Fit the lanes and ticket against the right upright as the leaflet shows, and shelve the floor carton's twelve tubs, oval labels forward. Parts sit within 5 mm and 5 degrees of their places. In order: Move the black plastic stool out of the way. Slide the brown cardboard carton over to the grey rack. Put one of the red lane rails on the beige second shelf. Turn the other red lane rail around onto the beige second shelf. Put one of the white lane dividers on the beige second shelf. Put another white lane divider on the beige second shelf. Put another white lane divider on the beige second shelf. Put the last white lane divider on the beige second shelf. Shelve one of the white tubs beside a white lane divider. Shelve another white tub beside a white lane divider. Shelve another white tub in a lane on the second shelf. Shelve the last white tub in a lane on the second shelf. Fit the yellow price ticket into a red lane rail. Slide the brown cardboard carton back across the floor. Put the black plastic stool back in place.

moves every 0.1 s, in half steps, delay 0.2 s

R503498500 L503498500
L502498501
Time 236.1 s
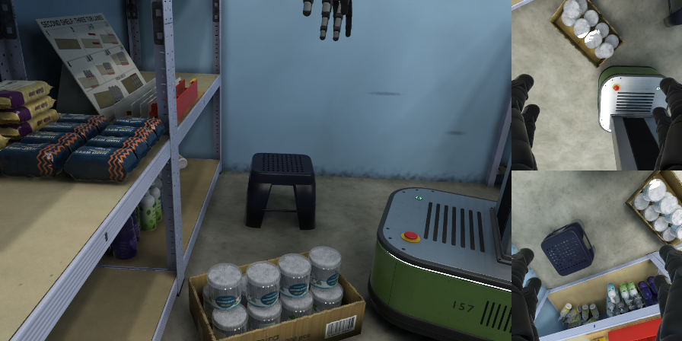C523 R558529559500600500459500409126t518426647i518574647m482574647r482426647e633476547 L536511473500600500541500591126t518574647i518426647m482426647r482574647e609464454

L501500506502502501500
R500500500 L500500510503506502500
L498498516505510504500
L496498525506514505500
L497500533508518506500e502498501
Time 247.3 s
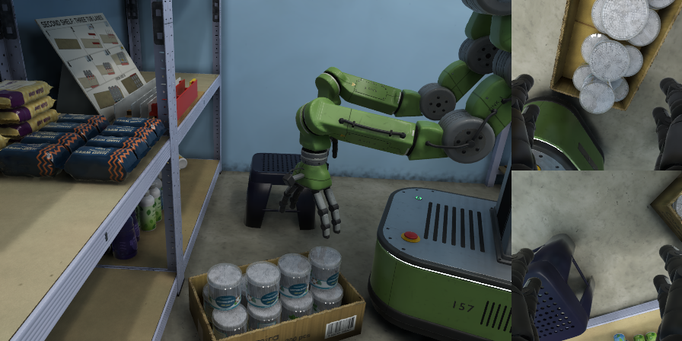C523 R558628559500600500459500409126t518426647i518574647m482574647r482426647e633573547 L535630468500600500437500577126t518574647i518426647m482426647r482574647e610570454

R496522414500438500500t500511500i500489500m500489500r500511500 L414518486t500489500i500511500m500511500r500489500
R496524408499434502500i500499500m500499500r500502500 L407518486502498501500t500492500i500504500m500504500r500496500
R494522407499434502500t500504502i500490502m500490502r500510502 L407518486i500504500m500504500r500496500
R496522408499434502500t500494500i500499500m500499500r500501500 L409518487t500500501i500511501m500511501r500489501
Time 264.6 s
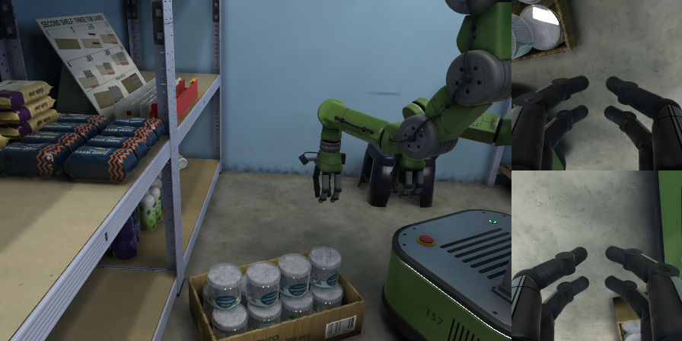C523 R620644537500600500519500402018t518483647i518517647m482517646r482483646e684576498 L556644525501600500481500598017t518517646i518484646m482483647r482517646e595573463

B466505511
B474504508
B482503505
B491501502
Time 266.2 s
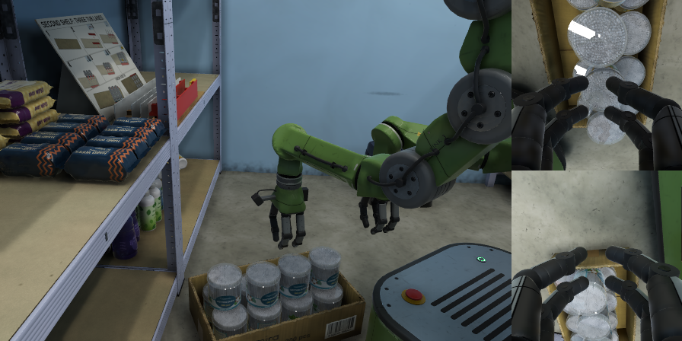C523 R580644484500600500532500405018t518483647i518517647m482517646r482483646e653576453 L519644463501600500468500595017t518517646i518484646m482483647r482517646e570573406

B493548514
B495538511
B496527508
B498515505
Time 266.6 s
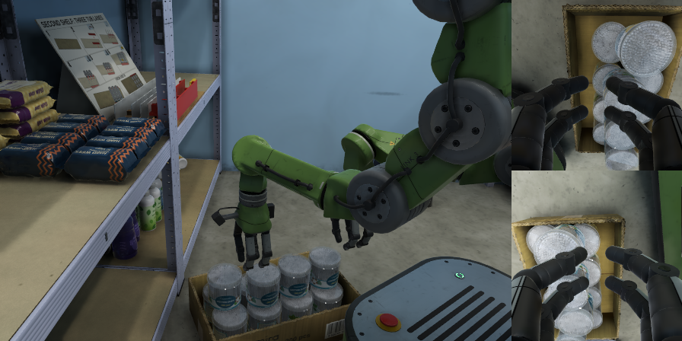C523 R560644466500600500536500407018t518483647i518517647m482517646r482483646e633576438 L499644442501600501464500593017t518517646i518484646m482483647r482517646e552573387

hold
hold
hold
hold
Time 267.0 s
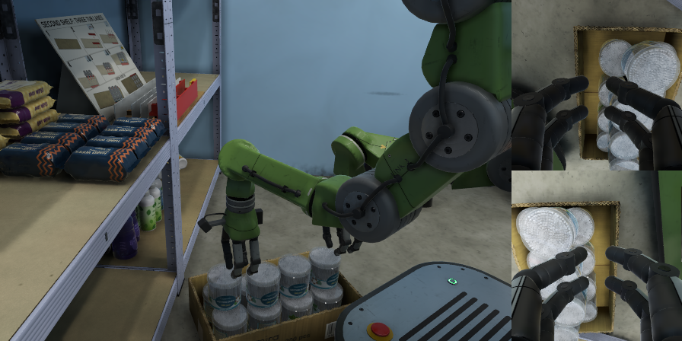C523 R555644461500600500538500407018t518483647i518517647m482517646r482483646e626576433 L494644437501600500463500593017t518517646i518484646m482483647r482517646e546573380

hold
R505530486 L505530486
R509566472 L509564472
R512590461 L514592460500498500500
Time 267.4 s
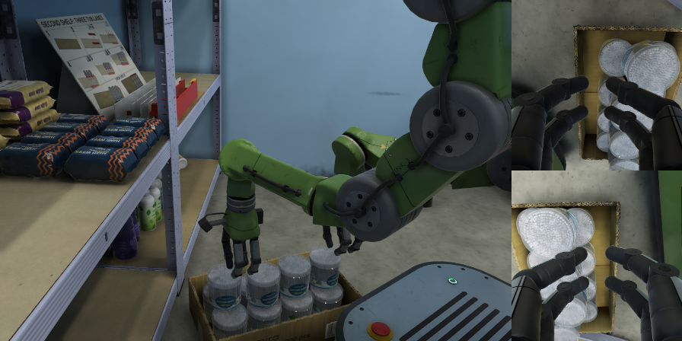C523 R555645461499600500537500407018t518483647i518517647m482517646r482483646e627576433 L494644437500600501463500593017t518517646i518484646m482483647r482517646e546573381

R512598459500498500500 L515600458
R511590466 L514592463
R508556481 L508574473500498503500
R503522492 L504542485
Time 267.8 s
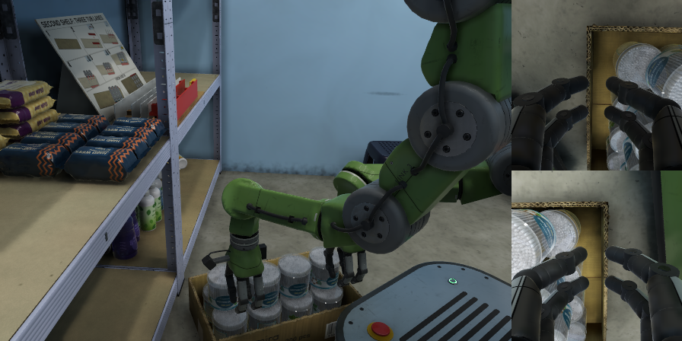C523 R557664453501600500538500408018t518483647i518517647m482517646r482483646e627578432 L497664429501600500462501593017t518517646i518484646m482483647r482517646e548576378

L502512494
hold
hold
hold
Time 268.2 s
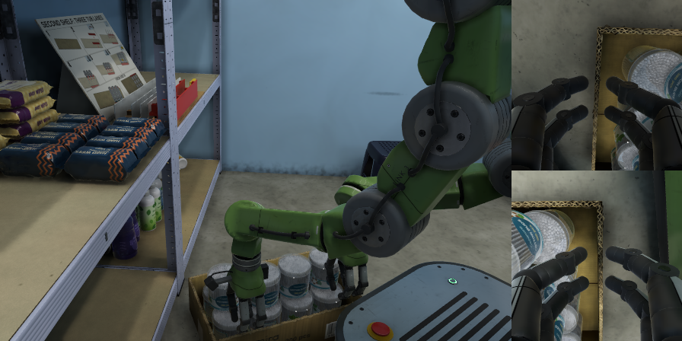C523 R558669452500600500538500408018t518483647i518517647m482517646r482483646e627579432 L498672426500600500461500592017t518517646i518484646m482483647r482517646e548577377

hold
R500498503 L499500504
R499498507 L498500509 B497501500
R496500515 L496498515 B493503500
R495500519 L495498519 B490505500
R496498522 L496498522 B489505500
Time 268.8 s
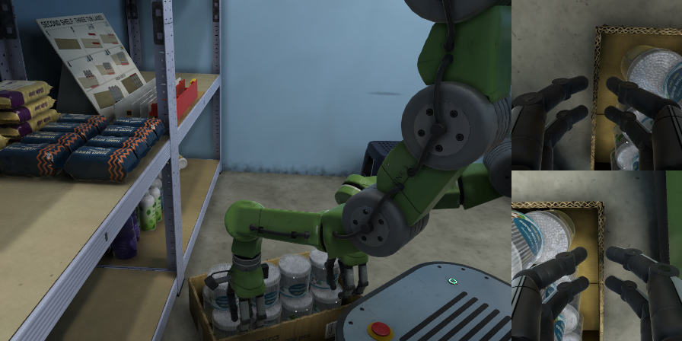C523 R558669452500600500538500408018t518483647i518517647m482517646r482483646e627579432 L498672427500600500461500592017t518517646i518484646m482483647r482517646e548577378

R496498522 L497500520 B490505500
R496498518 L496498518 B492504500
L497498510 B495502500
R500500503 L498498506
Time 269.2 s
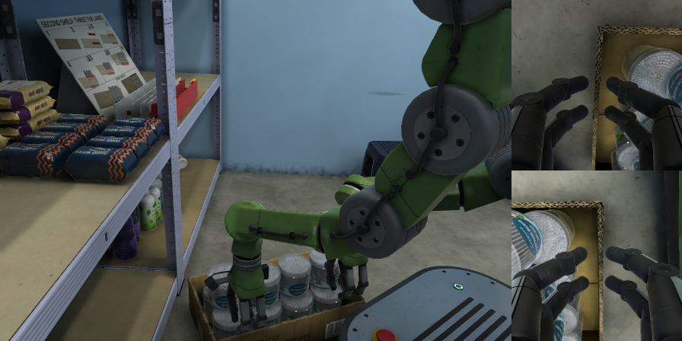C523 R558669452500600500538500408018t518483647i518517647m482517646r482483646e626579428 L498672426500600500461500592017t518517646i518484646m482483647r482517646e547577376

hold
hold
R500498500
L501498498
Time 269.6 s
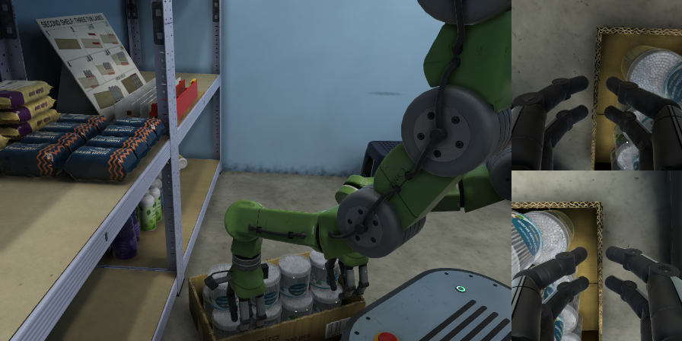C523 R558669452500600500538500408018t518483647i518517647m482517646r482483646e625579427 L498672427500600500461500592017t518517646i518484646m482483647r482517646e546577376

hold
hold
R508518496 L506512502500502500500
R515538494500502500500 L513528503
R512548494 L512536501500502500500
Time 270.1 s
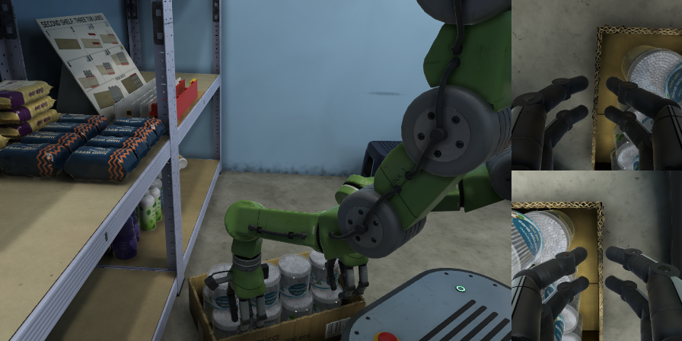C523 R558669452500600500538500408018t518483647i518517647m482517646r482483646e625579427 L498672427500600500462500592017t518517646i518484646m482483647r482517646e546577376

R504546498 L503536502
R503540500 L500534500
R502532501 L500528500
R500518500 L501516498
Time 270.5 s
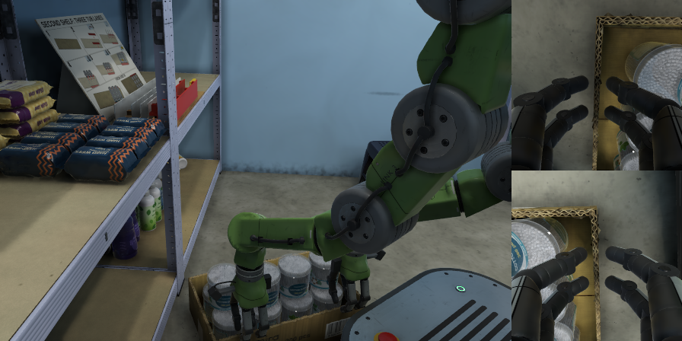C523 R560679451500600500538500407018t518483647i518517647m482517646r482483646e623579428 L500680427500600500463500593017t518517646i518484646m482483647r482517646e544577378

R500506500 L500504500
hold
hold
hold
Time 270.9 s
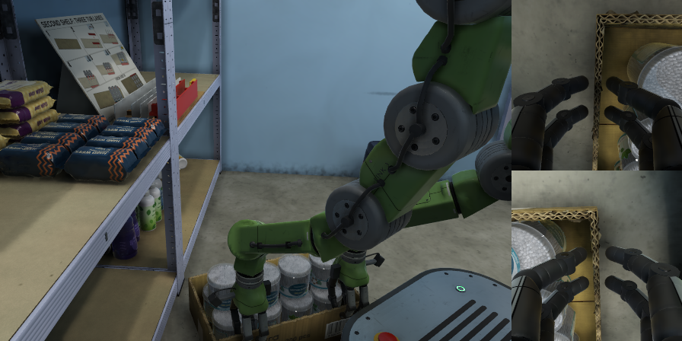C523 R560683451500600500538500407018t518483647i518517647m482517646r482483646e621579429 L500683427500600500463500593017t518517646i518484646m482483647r482517646e543577380

hold
Rt500505500i500494500m500495500r500504500 Lt500495500i500504500m500505500r500495500
hold
Rt500505500i500494500r500504500 Li500504500m500505500
Rt500505500i500494499m500495500r500505500 Lt500495500i500504500m500505500r500495500
Rt500505500i500494499m500495500 Li500504500m500505500r500495500
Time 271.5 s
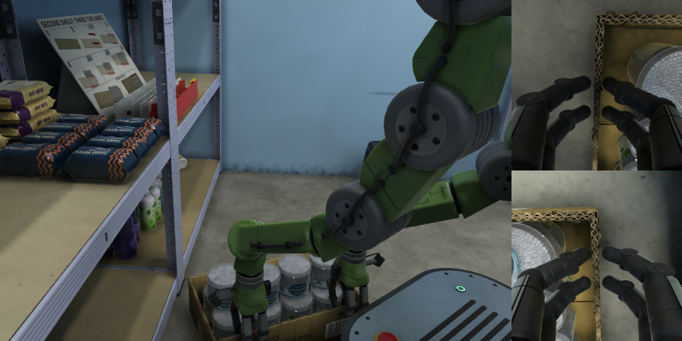C523 R560683451500600500537500407009t518487647i518513647m482513647r482486646e621579429 L500683427500600500463500593010t518512646i518487646m482487647r482513647e543577380

Rt500501500i500494500m500495500r500505500 Lt500498500i500504500m500505500r500495500
Ri500499500m500495500r500505500 Lt500501500i500504500m500505500r500499500
Rt500507497i500492496m500492497r500507497 Li500502500m500500499r500500499
Rt500519491i500477487m500478488r500522488 Lt500488495i500514493m500515492r500484492
Rt500528484i500465476m500466476r500535476 Lt500477488i500527484m500529482r500469482
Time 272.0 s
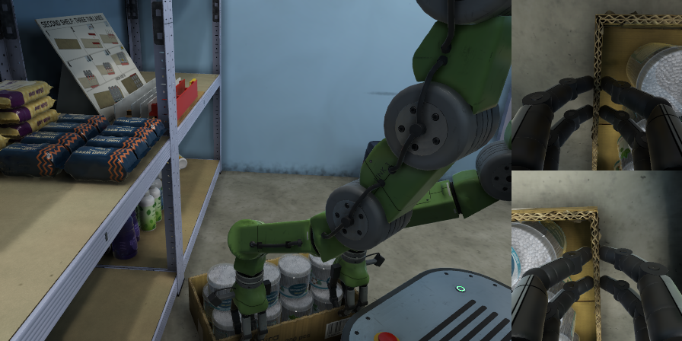C523 R560683451500600500537500407004t518489647i518509647m482509647r482490647e621579429 L500683427500600500463500593004t518511647i518491647m482491647r482511647e543577380

Rt500529482i500462473m500463473r500537474 Lt500470482i500536474m500538473r500460472
Lt500472483m500537474r500461473
Lr500462474
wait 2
B501500499
B506499498
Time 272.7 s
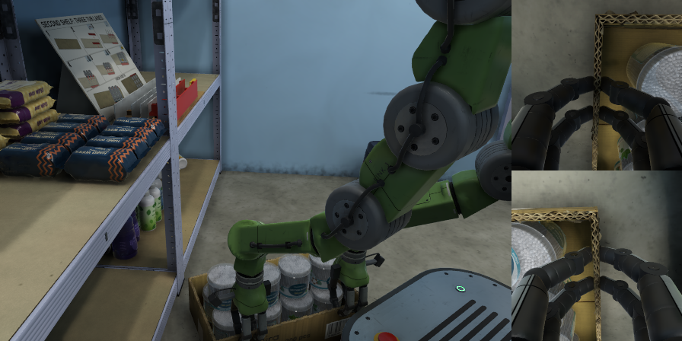C523 R560683451500600500538500407000t518492646i518507646m482507646r482492646e621579429 L500683427500600500463500593000t518508646i518493645m482493646r482508646e543577380

B512497495
B519495492
B525494489
B531492487
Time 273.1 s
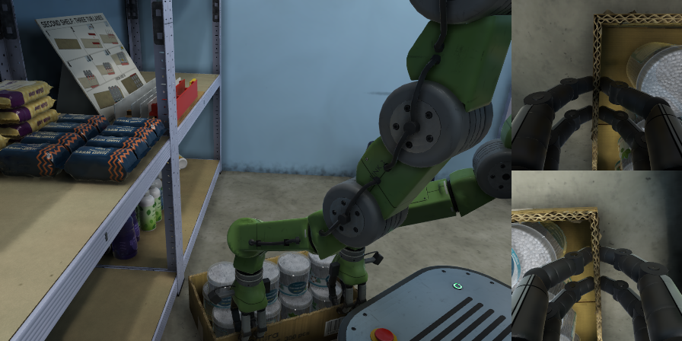C523 R560683455500600500537500407000t518492646i518507646m482507646r482492646e620579431 L499683430500600500464500593000t518507646i518492645m482492646r482508646e542577382

B537491484
B543489482
B548488480
B552487478
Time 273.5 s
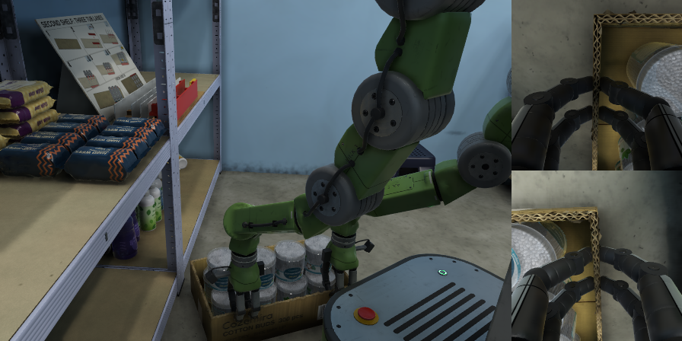C523 R557683470500600500533500406000t518492646i518507646m482507646r482492646e617579443 L496683448500600500467500595000t518507646i518492645m482492646r482508646e537577397

B556486476
B560484474
B564483473
B566483472
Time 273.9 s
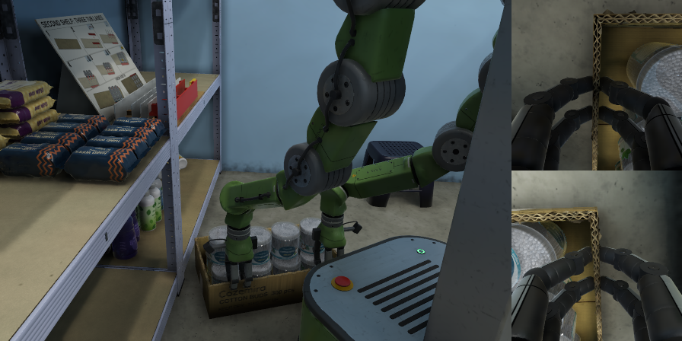C523 R555683495500600500527500404000t518492646i518507646m482507646r482492646e613579463 L492683477500600500474500596000t518507646i518492645m482492646r482508646e530577422

B569482471
B570482470
B571481469
B572481469
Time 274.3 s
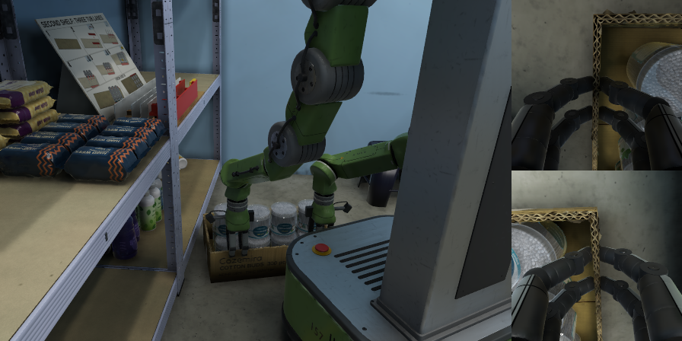C523 R554683527500600500518500402000t518492646i518507646m482507646r482492646e609579489 L490683515500600500482500598000t518507646i518492645m482492646r482508646e523577456

B572481469
B571482470
B570482470
B568482471
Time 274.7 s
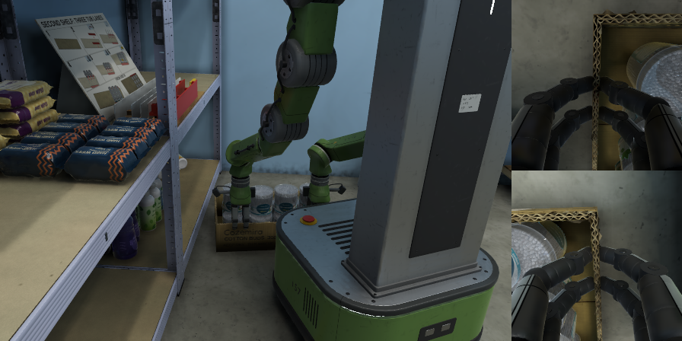C523 R556683561500600500509500400000t518492646i518507646m482507646r482492646e608579518 L491683555500600499491501600000t518507646i518492645m482492646r482508646e519577493

B566483472
B563484473
B560485475
B556485476
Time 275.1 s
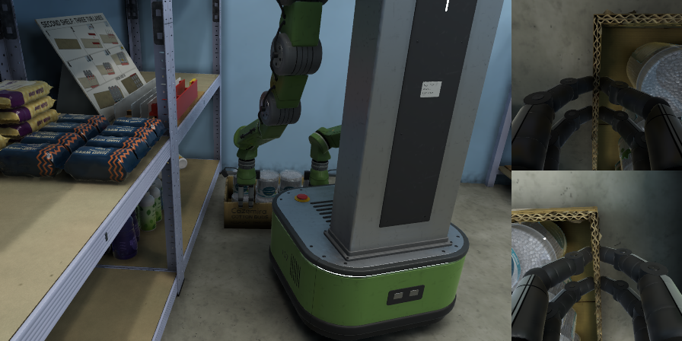C523 R561683592500600500501500400000t518492646i518507646m482507646r482492646e609579546 L496683592500600499500501600000t518507646i518492645m482492646r482508646e518577528

B551487478
B546488480
B542490483
B536491485
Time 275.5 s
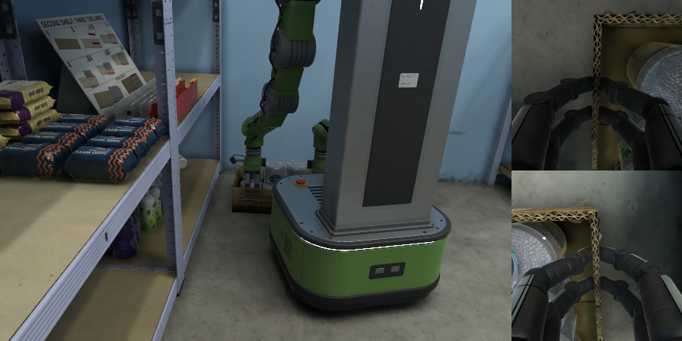C523 R567683617500600500494500400000t518492646i518507646m482507646r482492646e611579569 L502683621500600499507501600000t518507646i518492645m482492646r482508646e520577558

Lt500474484i500537474r500463475 B530493487
B524494489
B518496492
B511497495
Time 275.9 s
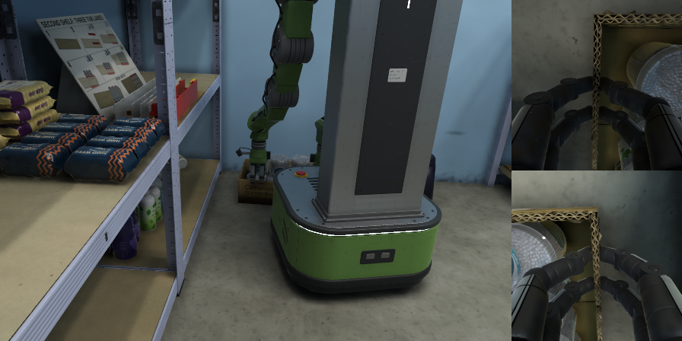C523 R571683633500600500489500401000t518492646i518507646m482507646r482492646e614579583 L507683640500600499511501599000t518507646i518492645m482492646r482508646e522577577

hold
hold
hold
R500498513500496500500 L501498506500496500500
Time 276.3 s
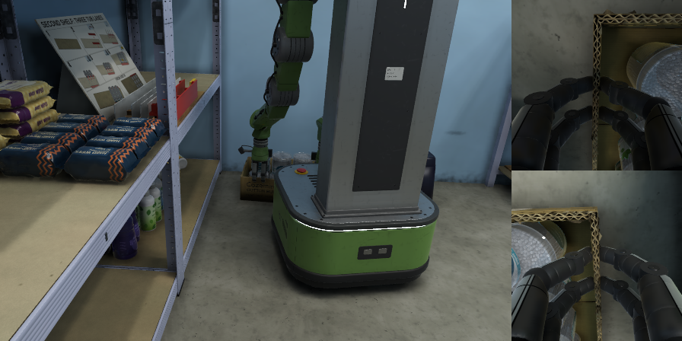C523 R573683637500600500488500401000t518492646i518507646m482507646r482492646e615579588 L508683645500600500512500599000t519507646i518492645m482492646r482508646e523577583

R501498528500494500500 L499498512500492500500
R500498536502492501500 L498498516500492500500
R500498533502494501500 L497498513500494500500
R500498520t500527484m500463473r500535476 L499498507
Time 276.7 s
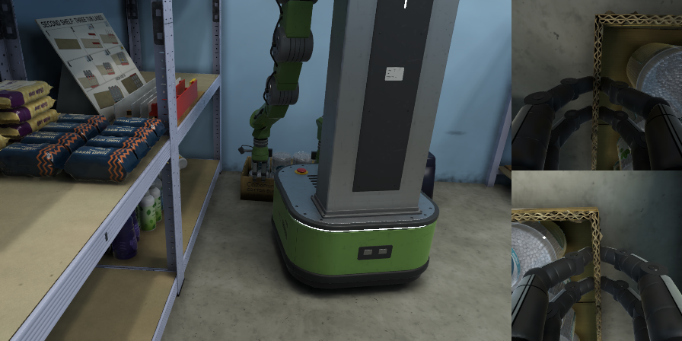C523 R573683640500600499491499400000t518492646i518507646m482507646r482492645e614578590 L508683646500600500509500600000t518507646i518492645m482492646r482508646e523577584

hold
L499498502
hold
Rt500521489i500470482m500470481r500528484 Lt500480489i500529482m500530483r500471483
R498496506t500507497i500489495m500489495r500510496 L499496502t500493496i500511495m500511495r500489495
Rt500499500i500500501m500500501r500499500 Lt500501500i500499500m500499500r500501500
R498494506t500499500i500501500m500501500r500499500 L499494502t500501500
R498494506t500498500i500501500m500501500r500498500 L499494502t500501500i500499500m500499500r500501500
